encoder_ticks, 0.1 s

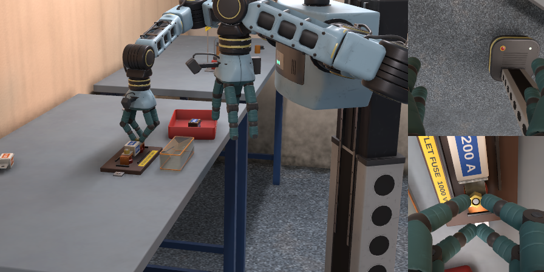R joints 98 56 -114 107 89 -72 86, 452 -243 903, 0 0 -100, 82 -58 0, 9, tips 18 -12 130, 19 13 130, -19 7 128, -19 -6 128. L joints 104 86 -81 121 -77 109 -53, 362 359 1106, 0 0 -100, 0 -100 0, 112, tips 19 66 131, 19 -66 131, -19 -66 131, -19 66 131. Torso joints 718. Base. Camera 713 1545 1466, -23 -93 -30, -97 24 0
3161,2685,753,3271,3059,1229,3026,9,18,-12,130,19,13,130,-19,7,128,-19,-6,128,3231,3026,1126,3420,1171,3290,1443,112,19,66,131,19,-66,131,-19,-66,131,-19,66,131,718,0,0,2048

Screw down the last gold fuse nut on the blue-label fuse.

3156,2678,752,3290,3049,1233,3510,0,18,-4,127,19,0,125,-19,-2,124,-19,3,125,3229,3028,1124,3421,1168,3285,1442,112,19,66,131,19,-66,131,-19,-66,131,-19,66,131,720,0,0,2048
